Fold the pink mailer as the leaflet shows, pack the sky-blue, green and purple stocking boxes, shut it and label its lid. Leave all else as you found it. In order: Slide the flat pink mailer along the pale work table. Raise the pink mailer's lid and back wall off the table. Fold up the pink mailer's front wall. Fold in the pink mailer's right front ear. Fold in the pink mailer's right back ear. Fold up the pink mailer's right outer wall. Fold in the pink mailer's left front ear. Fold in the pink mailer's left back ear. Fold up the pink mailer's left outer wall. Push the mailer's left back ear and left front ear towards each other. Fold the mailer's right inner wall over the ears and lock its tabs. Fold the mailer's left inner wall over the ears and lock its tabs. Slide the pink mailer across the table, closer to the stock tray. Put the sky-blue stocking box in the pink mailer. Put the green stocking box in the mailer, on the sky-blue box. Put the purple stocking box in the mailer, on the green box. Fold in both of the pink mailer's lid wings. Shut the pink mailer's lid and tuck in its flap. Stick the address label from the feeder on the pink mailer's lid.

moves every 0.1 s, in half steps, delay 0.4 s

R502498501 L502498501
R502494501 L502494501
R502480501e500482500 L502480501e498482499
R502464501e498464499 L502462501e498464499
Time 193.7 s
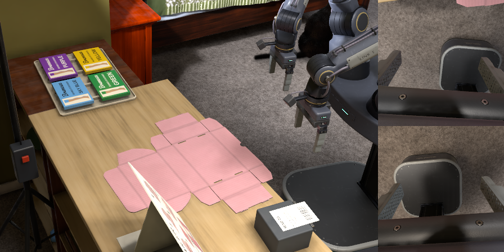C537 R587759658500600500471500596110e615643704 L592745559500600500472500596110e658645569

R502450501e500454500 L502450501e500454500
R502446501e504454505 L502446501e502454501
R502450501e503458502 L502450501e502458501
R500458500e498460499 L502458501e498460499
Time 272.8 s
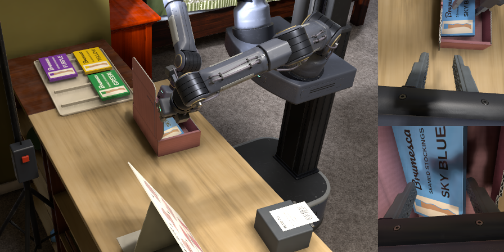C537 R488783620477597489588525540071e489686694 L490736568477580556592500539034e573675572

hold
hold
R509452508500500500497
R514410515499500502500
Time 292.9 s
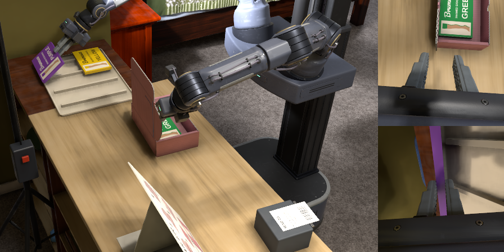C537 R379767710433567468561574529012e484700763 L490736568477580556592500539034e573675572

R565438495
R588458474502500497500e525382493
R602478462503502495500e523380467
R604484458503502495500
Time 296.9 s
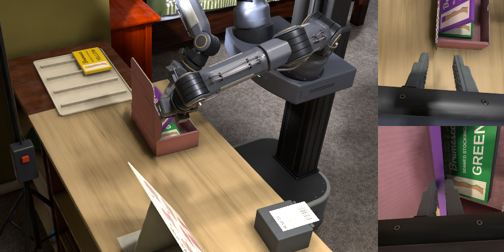C537 R486759619444579475572561532012e490676696 L490736568477580556592500539034e573675572

R496506500503500490540
R496508500504498489530
R496516500507498483500e490524506
R497524501509500480500
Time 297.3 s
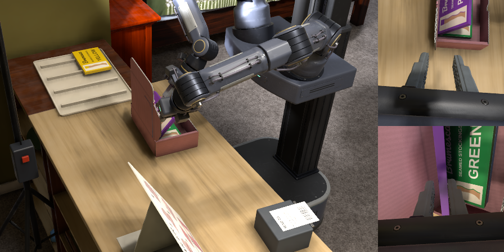C537 R485762619445580476573560533033e490677696 L490736568477580556592500539034e573675572

R502532504511500476500
R509536505508500477500
R509538505508500477500
R506542506508500477500
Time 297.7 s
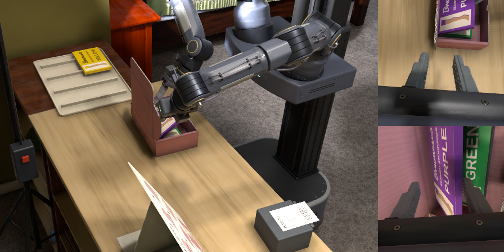C537 R484765618454586479579551536070e488681697 L490736568476580556592500539034e573675572

R502540504510500478500
R502538504509500480500
R509522505505500487500
R512508507
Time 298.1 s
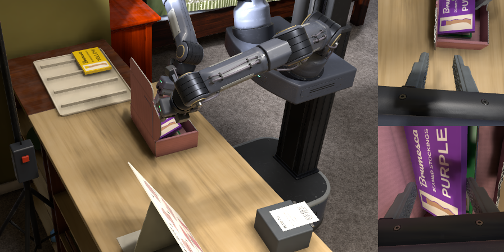C537 R486774619471595487586532539070e487687697 L490736568476580556592500539034e573675572

hold
hold
R501498503
hold
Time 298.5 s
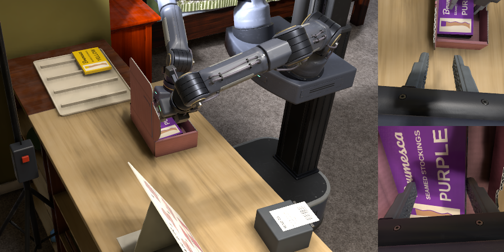C537 R487779619481598491589521540070e486692696 L490736568477580556592500539034e573675572

R503492502500500500497
R509466505
R513438510499498502500
R508426526495490509500
R499432543493478517500e491448557
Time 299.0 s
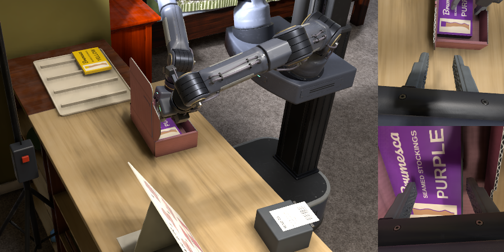C537 R487779620481598491589521540070e486692697 L490736568477580556592500539034e573675572

R486446561488466525497e487448584
R479460573484456532500e490448598
R477468577486452536497e495452603
R476468574488452537500e501460599
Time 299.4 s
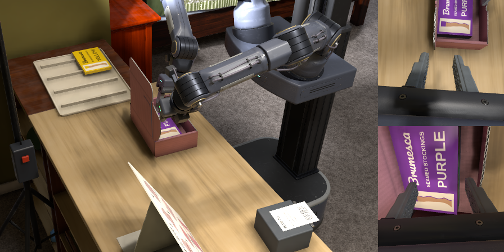C537 R489766624475596486584528546067e485681704 L490736568477580556592500539034e573675572

R476468571492452539497e507464596
R477468570495452541500e514466593
R477470565501454542497e519472584
R476470562503454543500
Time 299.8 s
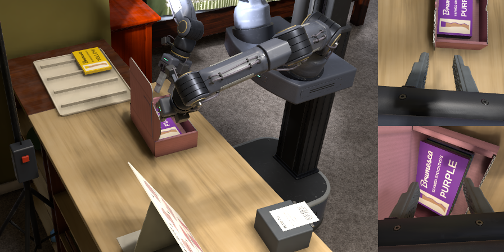C537 R484758639460585466555552566061e484671725 L490736568477580556592500539034e573675572

R476470555506456542497
R475470552510456543500
R476472546515456543497
R475472543519456543500
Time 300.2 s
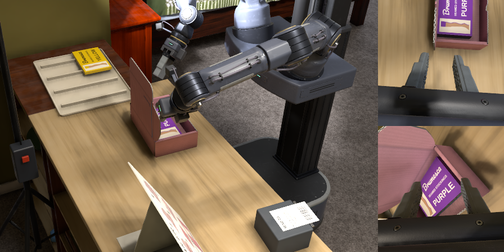C537 R478752653451571450512563577055e488665744 L490736568477580556592500539034e573676572

R476474535521458540497
R476474530524458539500
R475476523528456536497
R477478517531456531500
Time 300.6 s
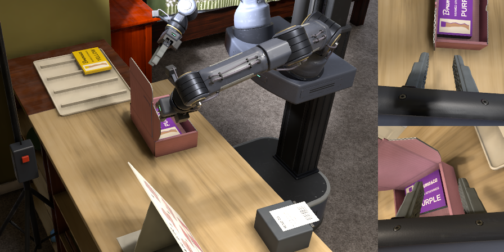C537 R473746663449561440468552579049e495658756 L490736568477580556592500539034e573676572

R478480506533456528497
R478480502534452526500
R480484495535452520497
R480486491536452518500
